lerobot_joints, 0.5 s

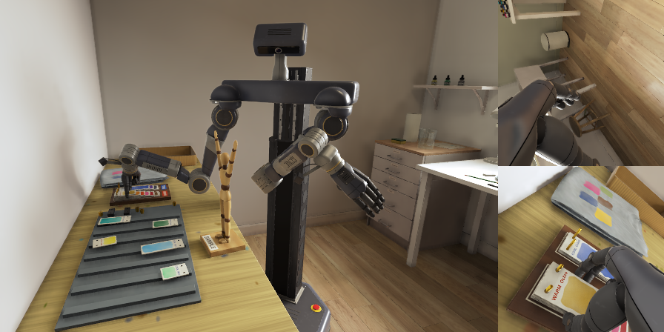R joints 64 26 -10 85 -33 -97 73, 235 -639 43, 3 -8 -100, -69 -72 4, 51, tips 15 13 124, 24 80 126, 6 80 126, -10 41 62, -21 39 56. L joints -70 46 82 135 -95 -93 -35, 200 341 185, -70 29 -65, -58 -76 29, 96, tips 15 12 123, 21 -106 124, 4 -106 125, -13 -107 122, -28 -104 102. Torso joints 518. Base. Camera 1119 432 533, -86 -44 -27, -46 89 1
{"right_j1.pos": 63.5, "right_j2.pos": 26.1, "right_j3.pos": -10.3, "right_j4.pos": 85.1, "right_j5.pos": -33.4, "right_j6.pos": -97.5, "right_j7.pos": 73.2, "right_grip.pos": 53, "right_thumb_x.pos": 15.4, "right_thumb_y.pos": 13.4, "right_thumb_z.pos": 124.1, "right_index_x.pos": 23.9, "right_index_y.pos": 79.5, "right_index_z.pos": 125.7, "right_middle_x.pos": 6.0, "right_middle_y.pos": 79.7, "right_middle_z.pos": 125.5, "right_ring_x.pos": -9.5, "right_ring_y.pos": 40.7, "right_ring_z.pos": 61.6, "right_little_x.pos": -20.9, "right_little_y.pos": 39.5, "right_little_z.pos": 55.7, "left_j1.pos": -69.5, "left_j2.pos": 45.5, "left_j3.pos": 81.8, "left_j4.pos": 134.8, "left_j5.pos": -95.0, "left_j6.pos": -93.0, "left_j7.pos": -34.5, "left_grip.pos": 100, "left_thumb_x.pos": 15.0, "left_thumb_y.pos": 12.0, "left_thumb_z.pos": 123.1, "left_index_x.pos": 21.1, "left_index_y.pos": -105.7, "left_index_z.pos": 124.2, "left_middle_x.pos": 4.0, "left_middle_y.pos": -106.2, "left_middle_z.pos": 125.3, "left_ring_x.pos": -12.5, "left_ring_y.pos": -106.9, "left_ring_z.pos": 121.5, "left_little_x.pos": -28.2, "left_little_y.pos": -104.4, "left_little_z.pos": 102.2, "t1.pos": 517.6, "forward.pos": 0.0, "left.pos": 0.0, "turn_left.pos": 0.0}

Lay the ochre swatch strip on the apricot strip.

{"right_j1.pos": 63.4, "right_j2.pos": 26.0, "right_j3.pos": -10.3, "right_j4.pos": 84.8, "right_j5.pos": -33.4, "right_j6.pos": -97.1, "right_j7.pos": 73.5, "right_grip.pos": 62, "right_thumb_x.pos": 15.0, "right_thumb_y.pos": 9.0, "right_thumb_z.pos": 124.1, "right_index_x.pos": 23.9, "right_index_y.pos": 84.2, "right_index_z.pos": 125.8, "right_middle_x.pos": 6.0, "right_middle_y.pos": 84.3, "right_middle_z.pos": 125.6, "right_ring_x.pos": -9.6, "right_ring_y.pos": 40.9, "right_ring_z.pos": 61.5, "right_little_x.pos": -21.4, "right_little_y.pos": 39.4, "right_little_z.pos": 56.4, "left_j1.pos": -69.5, "left_j2.pos": 45.5, "left_j3.pos": 81.8, "left_j4.pos": 134.7, "left_j5.pos": -95.0, "left_j6.pos": -93.0, "left_j7.pos": -34.5, "left_grip.pos": 100, "left_thumb_x.pos": 15.0, "left_thumb_y.pos": 12.0, "left_thumb_z.pos": 123.1, "left_index_x.pos": 21.1, "left_index_y.pos": -105.7, "left_index_z.pos": 124.2, "left_middle_x.pos": 4.0, "left_middle_y.pos": -106.2, "left_middle_z.pos": 125.3, "left_ring_x.pos": -12.6, "left_ring_y.pos": -106.9, "left_ring_z.pos": 121.5, "left_little_x.pos": -28.2, "left_little_y.pos": -104.4, "left_little_z.pos": 102.2, "t1.pos": 517.6, "forward.pos": 0.0, "left.pos": 0.0, "turn_left.pos": 0.0}
